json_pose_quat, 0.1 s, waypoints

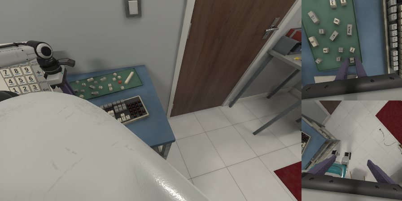R 314 -200 1265, 0 0 -100, 0 -100 0, 128. L 182 662 866, 0 0 -100, -48 -88 0, 25. Base. Head 41 49. Camera 129 52 1337, 50 44 -75, 66 -75 0
{"right": {"position": [0.314, -0.200, 1.265], "rotation": [0.000, -1.000, 0.000, 0.000], "gripper": 0.128}, "left": {"position": [0.182, 0.662, 0.866], "rotation": [0.000, 0.969, -0.246, 0.000], "gripper": 0.025}, "base": [0.000, 0.000, 0.000], "head": [0.720, 0.850]}

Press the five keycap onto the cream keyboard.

{"left": {"position": [0.182, 0.662, 0.865], "rotation": [0.001, 0.969, -0.246, 0.000], "gripper": 0.009}, "base": [0.001, 0.000, 0.000], "head": [0.717, 0.847]}
